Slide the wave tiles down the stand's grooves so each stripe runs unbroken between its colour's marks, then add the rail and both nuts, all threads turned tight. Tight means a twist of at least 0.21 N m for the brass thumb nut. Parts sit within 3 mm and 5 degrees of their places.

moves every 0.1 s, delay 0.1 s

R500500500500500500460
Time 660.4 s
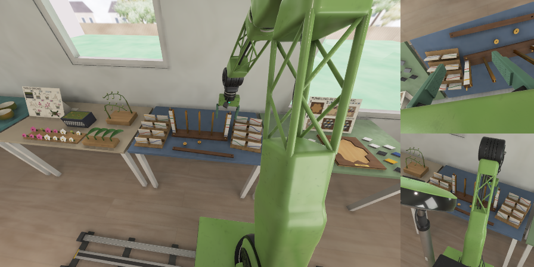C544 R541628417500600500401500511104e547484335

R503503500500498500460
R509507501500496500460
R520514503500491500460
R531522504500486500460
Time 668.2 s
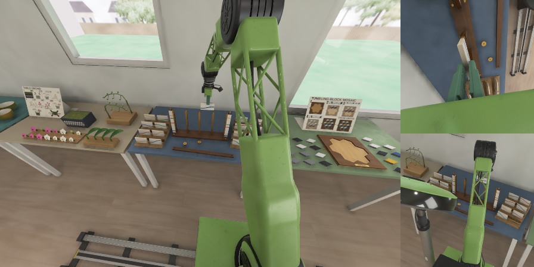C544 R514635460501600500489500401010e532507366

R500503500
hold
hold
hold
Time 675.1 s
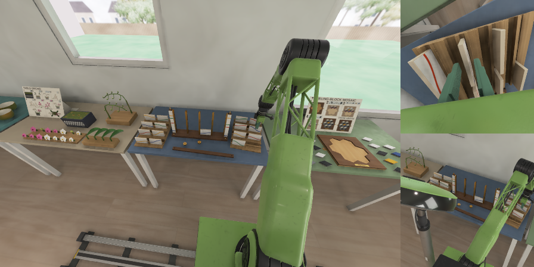C544 R618690461500600500476500403029e595538390

hold
R500500500500500500479
hold
hold
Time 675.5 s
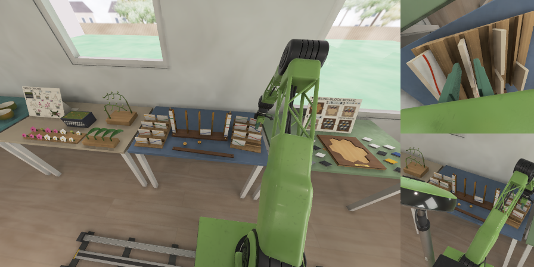C544 R618690461500600500476500403024e596538390

hold
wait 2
R500501500500500500497
hold
hold
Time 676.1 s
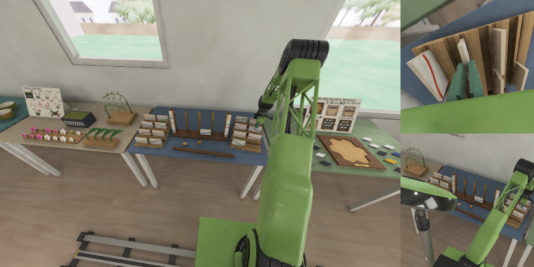C544 R618690461500600500476500403010e596538390

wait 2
R500494500
R500487500
R500477500
R500469500
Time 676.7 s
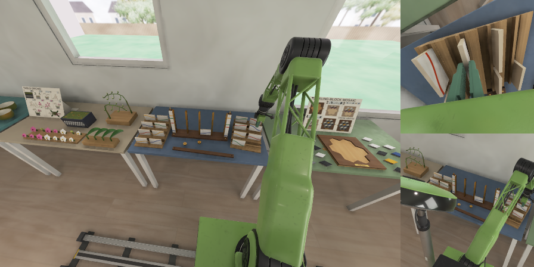C544 R618687461500600500476500403010e595537389

R502458499
R504450498
R503447498500497501500
R499447498500495501500
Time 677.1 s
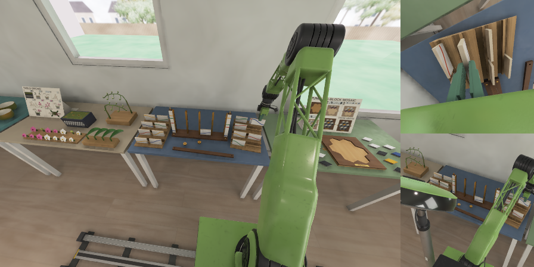C544 R619668460500600500476500403010e593527382

R496447499499493500500
R493447499499492499500
R493450499500494500500
R493455499500496500500
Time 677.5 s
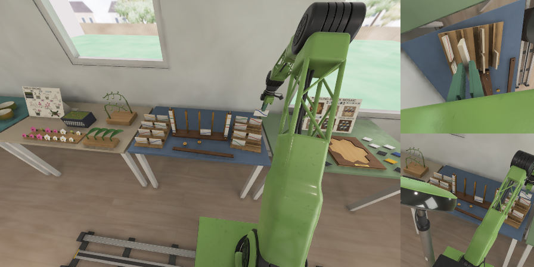C544 R617645460500600500486500401010e590515372

R495467499
R496480500
R499491500
R500497500
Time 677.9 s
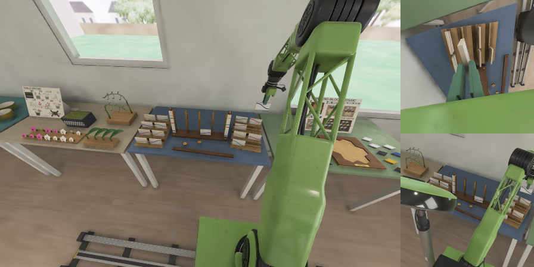C544 R615632459500600500489500401010e586509366

hold
hold
B500502500
B500507500
B500515500
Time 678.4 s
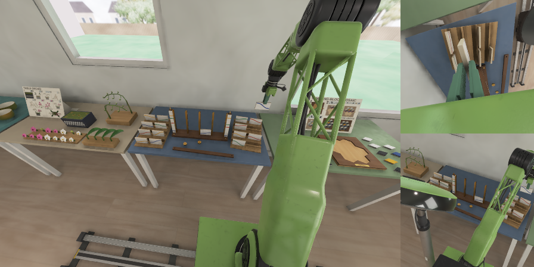C544 R615632459500600500489500401010e587508365

B500523500
B500530500
B500537499
B500544499
